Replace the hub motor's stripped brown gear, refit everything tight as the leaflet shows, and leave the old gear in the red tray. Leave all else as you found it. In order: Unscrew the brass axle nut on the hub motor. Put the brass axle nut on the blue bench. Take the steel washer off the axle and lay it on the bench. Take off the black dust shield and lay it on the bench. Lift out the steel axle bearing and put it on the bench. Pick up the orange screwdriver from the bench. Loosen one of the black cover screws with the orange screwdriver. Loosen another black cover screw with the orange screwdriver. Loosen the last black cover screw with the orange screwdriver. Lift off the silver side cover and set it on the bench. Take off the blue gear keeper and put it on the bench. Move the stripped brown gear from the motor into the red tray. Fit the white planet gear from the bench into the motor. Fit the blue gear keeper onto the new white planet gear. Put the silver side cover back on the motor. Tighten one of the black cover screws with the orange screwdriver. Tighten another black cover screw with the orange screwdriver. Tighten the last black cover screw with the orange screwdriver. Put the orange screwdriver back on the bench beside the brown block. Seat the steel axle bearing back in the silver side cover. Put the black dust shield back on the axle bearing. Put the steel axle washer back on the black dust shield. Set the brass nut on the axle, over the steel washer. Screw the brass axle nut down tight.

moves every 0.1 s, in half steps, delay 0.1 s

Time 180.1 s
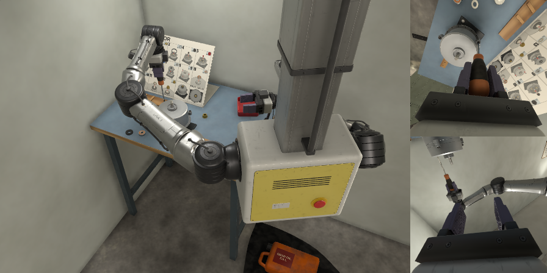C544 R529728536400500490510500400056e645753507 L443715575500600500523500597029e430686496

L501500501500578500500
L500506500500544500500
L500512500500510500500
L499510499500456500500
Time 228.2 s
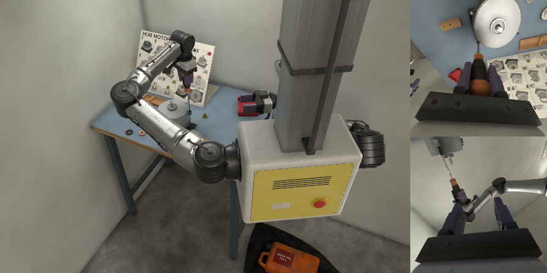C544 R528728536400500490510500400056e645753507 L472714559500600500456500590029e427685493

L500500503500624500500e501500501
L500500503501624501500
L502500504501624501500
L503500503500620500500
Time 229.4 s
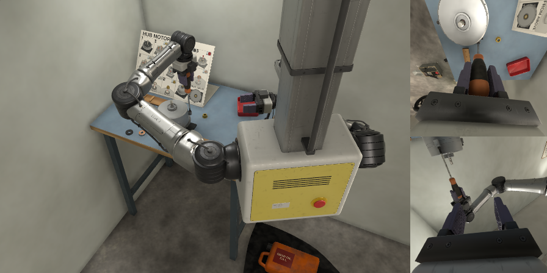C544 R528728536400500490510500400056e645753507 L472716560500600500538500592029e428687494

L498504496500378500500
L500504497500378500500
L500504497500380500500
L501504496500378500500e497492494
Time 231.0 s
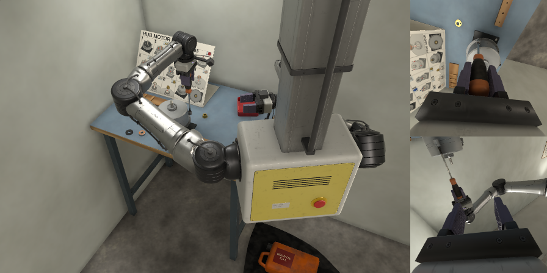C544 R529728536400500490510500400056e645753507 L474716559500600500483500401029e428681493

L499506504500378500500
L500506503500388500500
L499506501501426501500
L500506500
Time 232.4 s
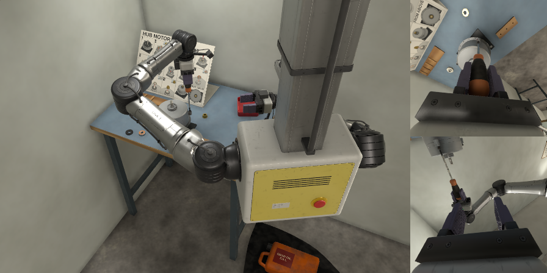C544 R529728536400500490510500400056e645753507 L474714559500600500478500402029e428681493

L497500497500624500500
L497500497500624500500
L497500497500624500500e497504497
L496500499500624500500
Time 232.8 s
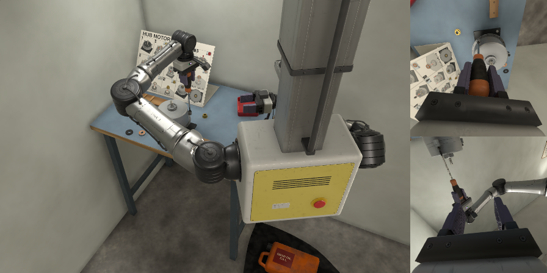C544 R528728536400500490510500400056e645753507 L474714559500600500416500446029e427683492

L496498502500624500500
L496500502500624500500
L497500500501624501500e499502499
L496500502501622501500
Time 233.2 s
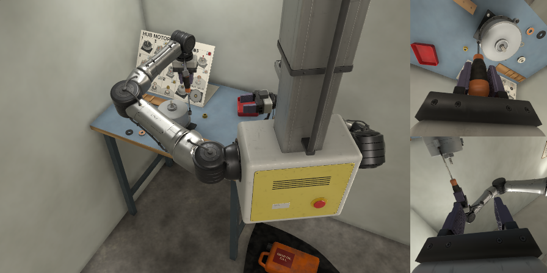C544 R529728536400500490510500400056e645753507 L473714559501600500406501533029e427684492

L497498503500624500500
L499500504499624501500
L500500503500624500500e501500501
L500500503500624500500
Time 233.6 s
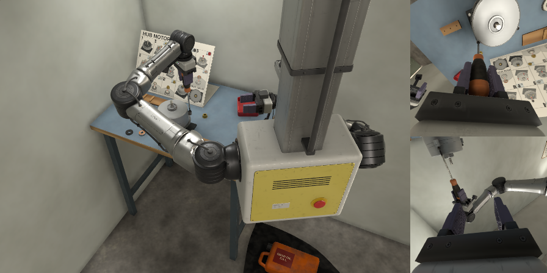C544 R529728536400500490510500400056e645753507 L472714559500600500466500594029e428685493

L499500504500624500500
L502500504500624500500
L503500503500620500500e501500501
L503500503501604501500
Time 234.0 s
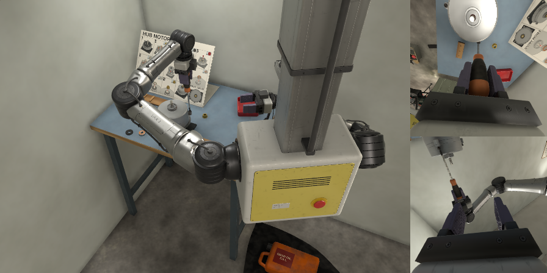C544 R529728536400500490510500400056e645753507 L472714560500600499553500585029e428686494

L501500501503578500500
L501506501500544500500
L500510500499508499500
L500508500500454500500
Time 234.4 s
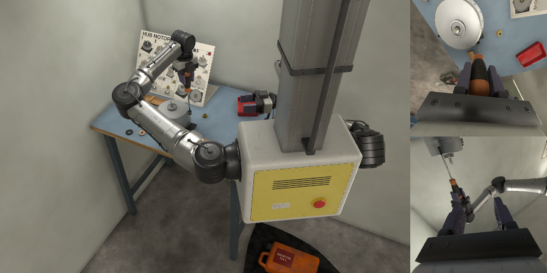C544 R528728536400500490510500400056e645753507 L473715560500600500585500552029e428687494

L497504497500408500500
L497504497500386500500e497498497
L498504496500380500500
L498504496500380500500e495492493
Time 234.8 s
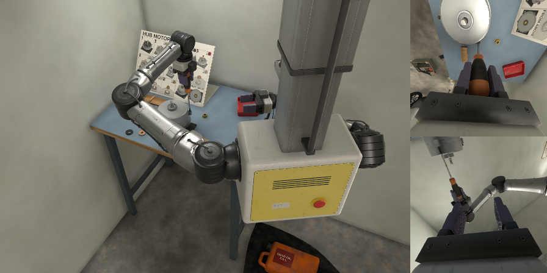C544 R528728536400500490510500400056e645753507 L472715560500600500538500593029e428687493

L500504497500380500500
L500504497500380500500
L501504496500378500500e499498499
L503504497500380500500
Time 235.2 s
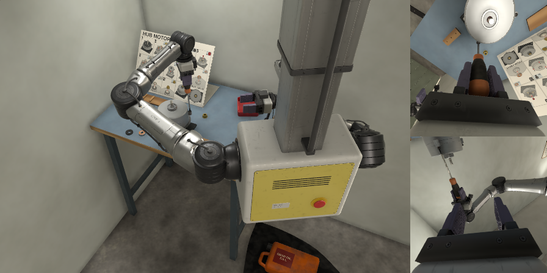C544 R528728536400500490510500400056e645753507 L472715559500600500453500589029e427686493

L503504497500380500500e498490496
L503504497500378500500
L501506499500380500500
L503506500500380500500
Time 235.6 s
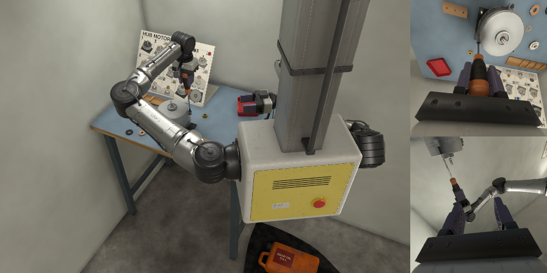C544 R528728536400500490510500400056e645753507 L473715558500600500402500522029e427684492

L503506500500380500500e501496501
L503506500500378500500
L503506500500378500500
L503506503500380500500e501490499
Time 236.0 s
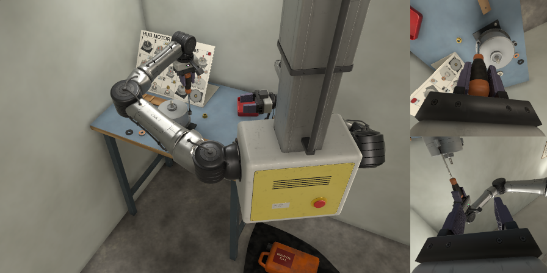C544 R528728536400500490510500400056e645753507 L474715559500600500420500440029e427683493

L503506503500380500500
L502506504500380500500
L500506503500380500500
L500506503500378500500e501494501
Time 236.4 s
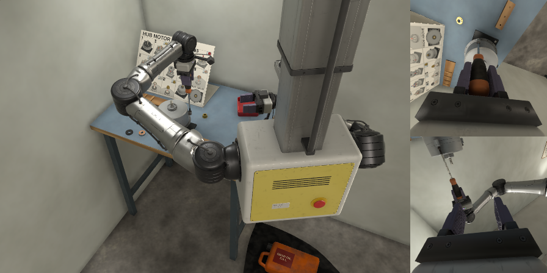C544 R528728536400500490510500400056e645753507 L474715559500600500505500400029e428682493

L500506503500386500500
L499506501500428500500
L500506500
L501506499501494501500
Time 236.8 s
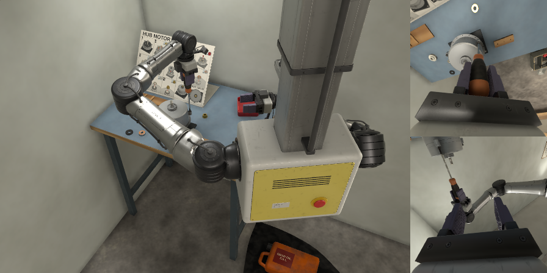C544 R528728536400500490510500400056e645753507 L474715560501600500555500417029e428681493

hold
L500506500
L500504500
L500498500500504500500
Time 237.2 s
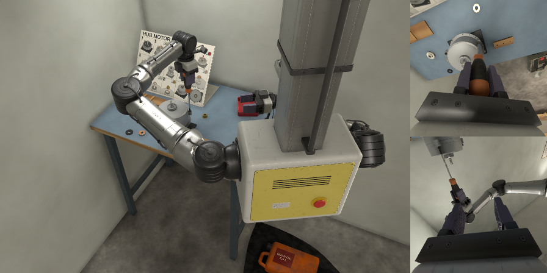C544 R528728536400500490510500400056e645753507 L474715560500600500556500417029e428681493

L500492500500514500500
L501490499500554500500
L500494497500596500500e501498501
L500500497500618500500
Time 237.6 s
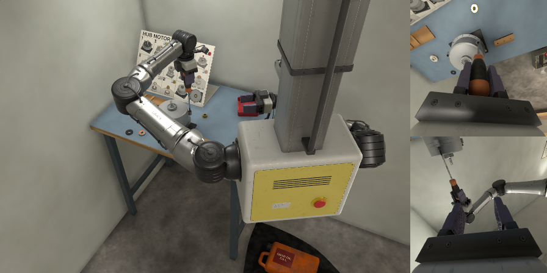C544 R529728536400500490510500400056e645753507 L474714560500600500533500405029e428681493

L498500496500622500500
L498500496500624500500e497504497
L498500496500624500500
L497500497500624500500
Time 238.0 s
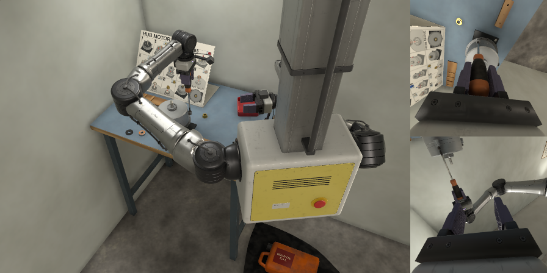C544 R529728536400500490510500400056e645753507 L474714559500600500447500415029e428682492

L496500499500624500500
L497500500500624500500e497504497
L496498502501622501500
L496498502501622501500
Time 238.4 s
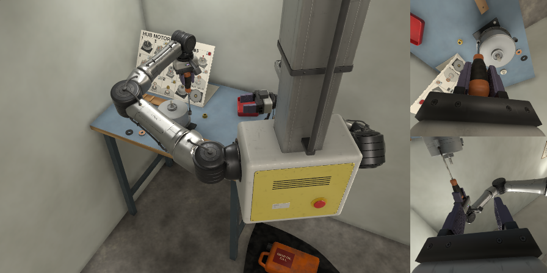C544 R529728536400500490510500400056e645753507 L473714558500600500401500488029e427683492

L496500502500624500500
L497500500500626500500e499502499
L497500503500624500500
L497498503501624501500
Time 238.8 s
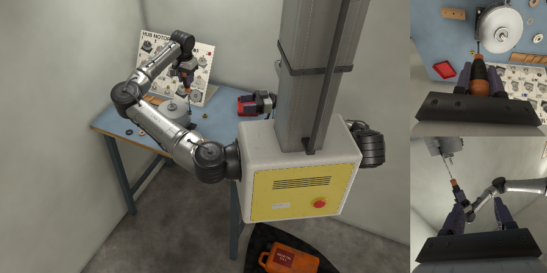C544 R529728536400500490510500400056e645753507 L472714559500600500429500571029e427685493

L499500504500624500500
L500500503500624500500e501500501
L502502504500622500500
L502498504501624501500
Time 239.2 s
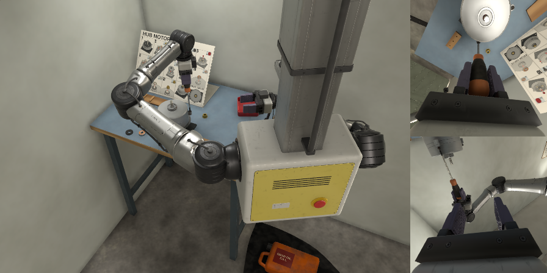C544 R529728536400500490510500400056e645753507 L472714559500600500511500599029e428686493

L502500504501620501500
L503500503500602500500e501500501
L501500501500578500500
L501506501500544500500
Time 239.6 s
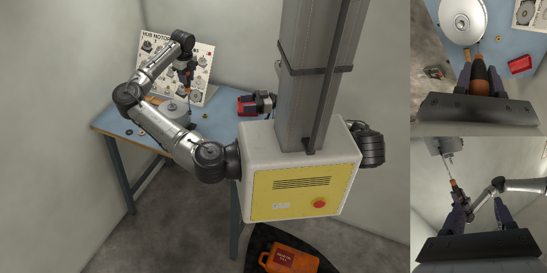C544 R529728536400500490510500400056e645753507 L473714560500600500578500562029e428686494

L500512500500510500500
L499510499500456500500
L497504497500408500500
L498504496500384500500e497498497
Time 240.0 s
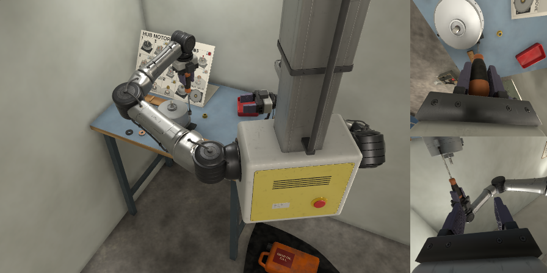C544 R528728536400500490510500400056e645753507 L472715560500600500573500569029e428687494

L498504496500378500500
L500504497500378500500
L500504497500380500500e497494494
L501504496500380500500
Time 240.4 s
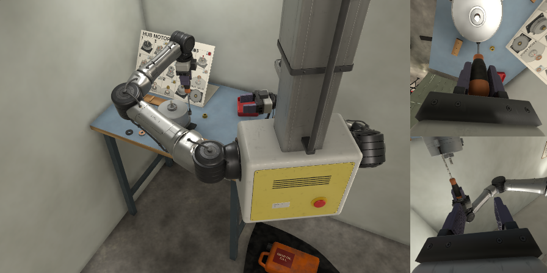C544 R528728536400500490510500400056e645753507 L472715559500600500495500600029e427686493

L501504496500378500500
L503504497500378500500e497496494
L503504497500378500500
L503506497500380500500
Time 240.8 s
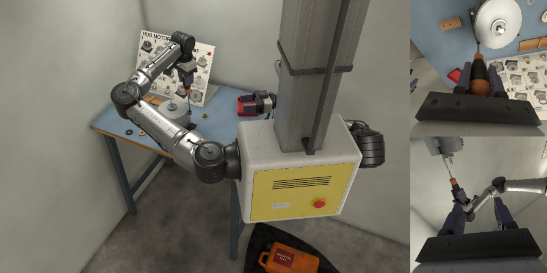C544 R528728536400500490510500400056e645753507 L473715559500600500421500561029e427685493

L503506500500380500500e500496500
L503506500500378500500
L503506500500378500500
L503506500501378501500e498492496
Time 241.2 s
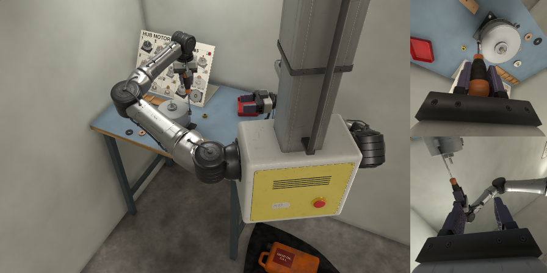C544 R528728536400500490510500400056e645753507 L473715559500600500402500479029e427684493

L503506500501378501500
L501506501500378500500
L502506504500378500500
L500506503500380500500e503494503
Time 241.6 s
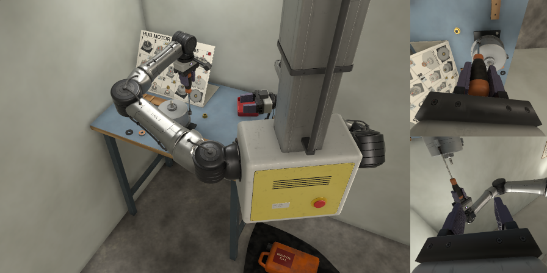C544 R528728536400500490510500400056e645753507 L474715559500600500453500412029e428683493

L500506503500380500500
L500506503500380500500
L500506503500386500500e501490499
L500506500500426500500
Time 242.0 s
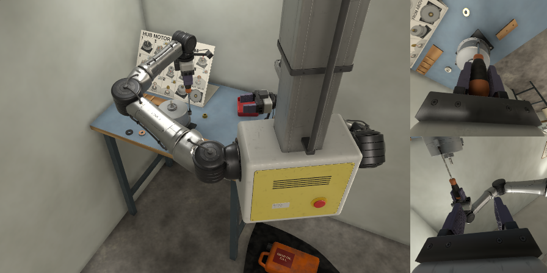C544 R528728536400500490510500400056e645753507 L474715560500600500536500407029e428681493

L500506500
hold
hold
L500498500
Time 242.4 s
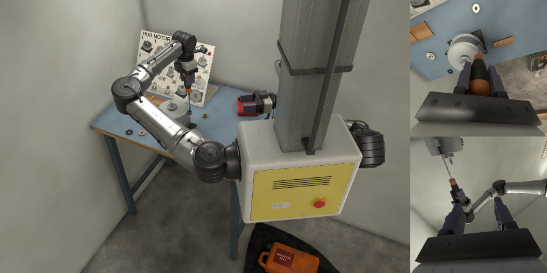C544 R528728536400500490510500400056e645753507 L474715560501600500555500417029e428680493

L500490500
L501472499
L503462497501504501500
L512468492500534500500
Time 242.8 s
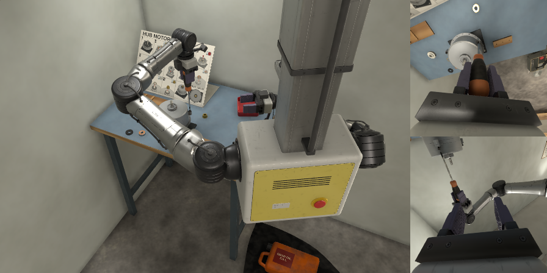C544 R529728536400500490510500400056e645753507 L474711560500600500554500416029e429679493

L527482482500568500500
L551500465500592500500
L567514453500602500500
L578524447499606499500e506508508
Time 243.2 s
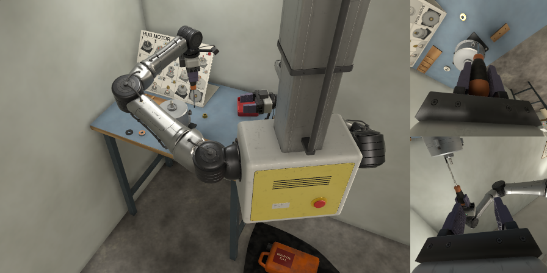C544 R529728536400500490510500400056e645753507 L486710552500600500488501401029e429680494

L584528444499608499500
L584532444499610499500
L582534445499608499500
L574532448499604499500
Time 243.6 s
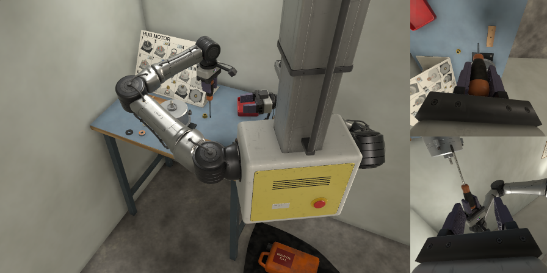C544 R529728536400500490510500400056e645753507 L501716541501600499427500431029e433683498

L566526454497600500500e525510526
L544518470497582500500
L526510483499560499500
L510504492499534499500
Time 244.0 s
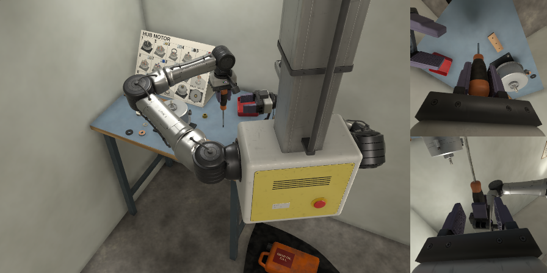C544 R529728536400500490510500400056e645753507 L511720534500600498401500485029e437685502

L503502497500512500500
hold
hold
R467500497
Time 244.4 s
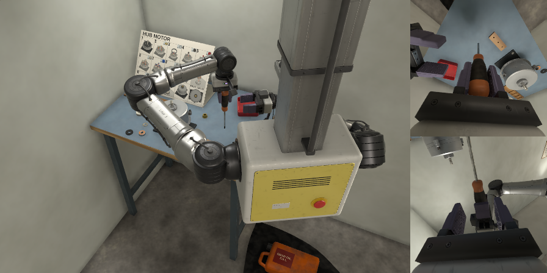C544 R529728536400500490510500400056e645753507 L511721534500600498400500490029e437685502

R434500492 L499498501
R422500491
R435500495
R453500495
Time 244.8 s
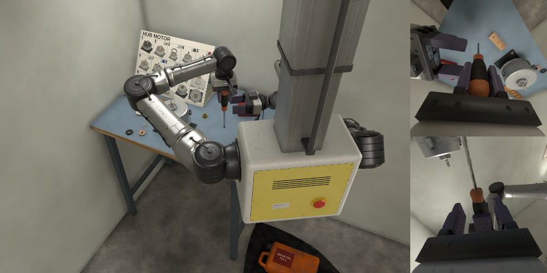C544 R515728534401500490510500401056e634753512 L511721534500600498400500490029e437685502

R466500496
R474500498
R482500499
hold
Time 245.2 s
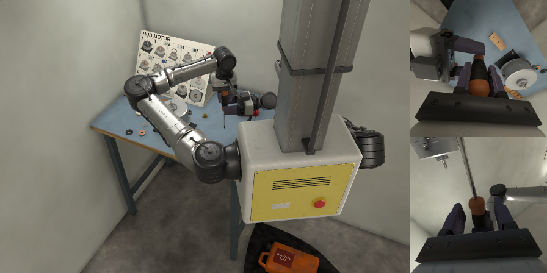C544 R509728534400500490510500400056e629752513 L511721534500600498400500490029e437685502

hold
hold
R500500500500500500494
hold
hold
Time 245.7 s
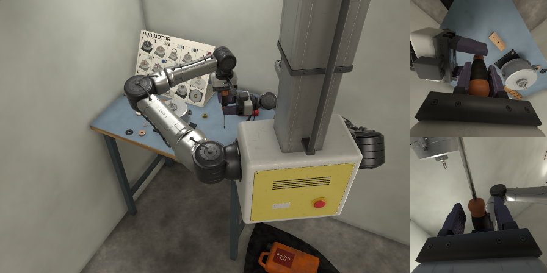C544 R509728534400500490510500400055e628752513 L511721534500600498400500490029e437685502

hold
R500500500500500500494
hold
R500500500500500500494
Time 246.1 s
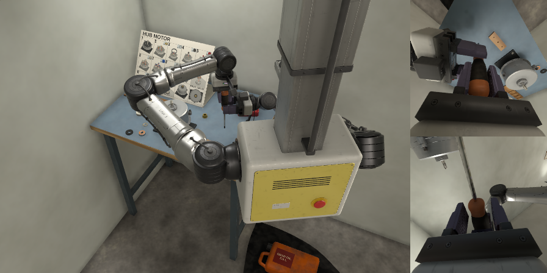C544 R509728534400500490510500400044e628752513 L511721534500600498400500490029e437685502

hold
R500500500500500500494
hold
R500500500500500500494
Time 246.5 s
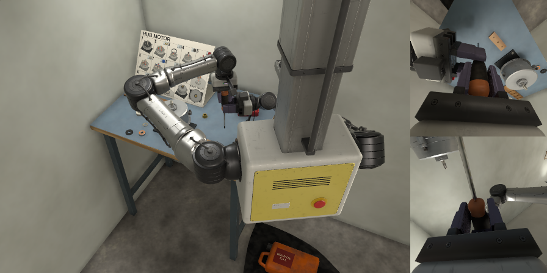C544 R509728534400500490510500400032e628752513 L511721534500600498400500490029e437685502

hold
R501500499500500500494
hold
hold
R500500500
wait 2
L500500500500500500519
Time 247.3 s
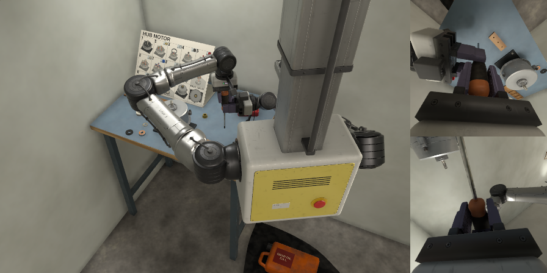C544 R509728534400500490510500400031e628752513 L511721534500600498400500490029e437685502

hold
hold
hold
hold
hold
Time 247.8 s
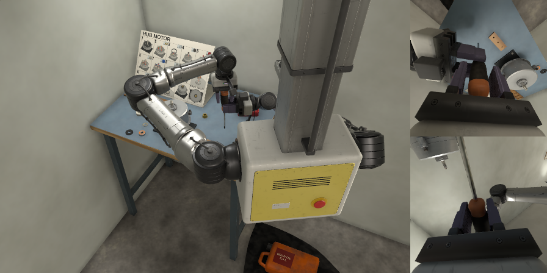C544 R509728534400500490510500400031e629752513 L511721534500600498400500490048e437685502

hold
R500500500
L500498500
L501492501
L501482501
L500474500
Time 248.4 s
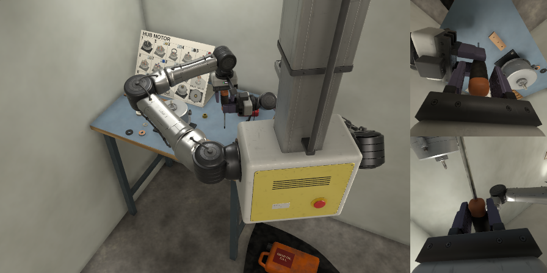C544 R509728534400500490510500400031e629752513 L511719534500600498400500490048e437684502

L499464499
L500456500
R506500500 L500448500
R516500501e515496498 L500448500
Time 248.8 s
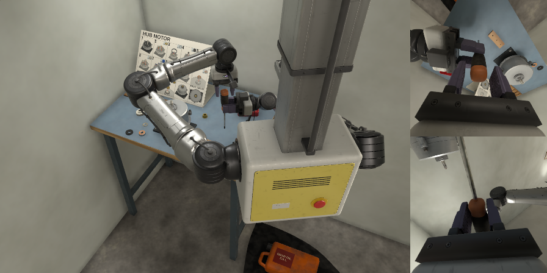C544 R509728534400500490510500400031e629752513 L511710534500600498400500490048e438680502

R529500504e527496494 L487458505500498500509
R541500505 L467474516500492500500
R551500506 L440494527501488501500
R563498506 L419512532501488501500
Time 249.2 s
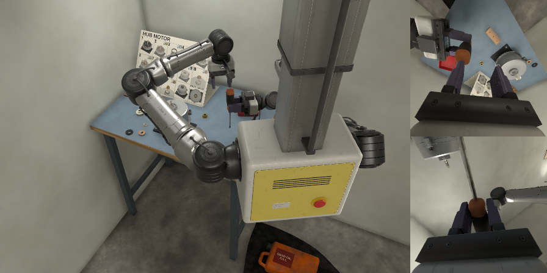C544 R517728535400500490510500400031e636753511 L505704537500600498401500486057e435678499

R571498508 L406526538500488500500
R580500508 L404532540501488499500e457522461
R584500509 L407538540503488500500
R585500510e564500466 L407540540501488501500
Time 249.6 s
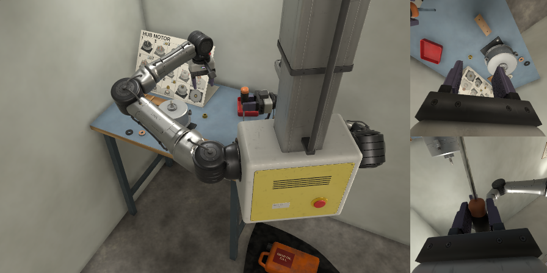C544 R533728536400500490510500400031e648754505 L485710545501600499403500477057e426683491

R584500509e561498466 L408546538501490501500
R585500510e558498463 L411550538501490501500
R566500508e543500471 L414556535501490501500
R533498503 L418562534501488501500
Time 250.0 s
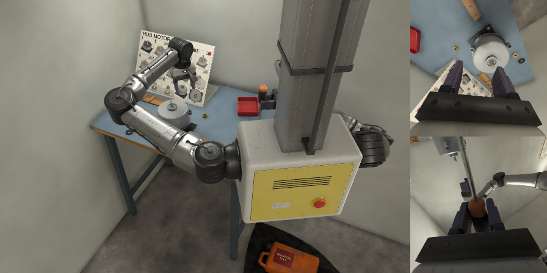C544 R550728538400500491509500400031e660753498 L466721553500600499405500470057e421689486

L429570530501488501500
L445576525501490501500
R499500501 L467578516501492501500
L486572506
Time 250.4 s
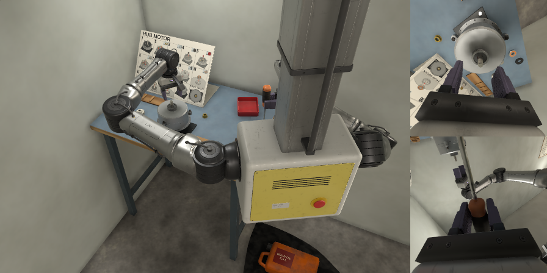C544 R551728538400500490510500400031e660753497 L454736558500600500407500463057e420695485

L497562500e497518497
L500550500
L500534500
L501520501
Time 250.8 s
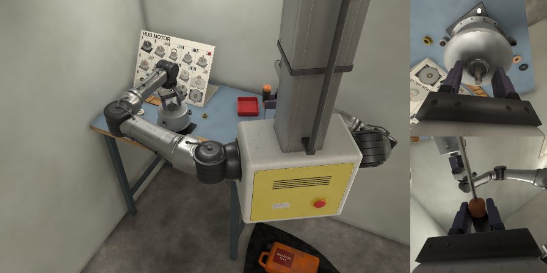C544 R551728538400500490510500400031e660753497 L454747558500600500407500462057e419699484

L500512500
hold
hold
hold
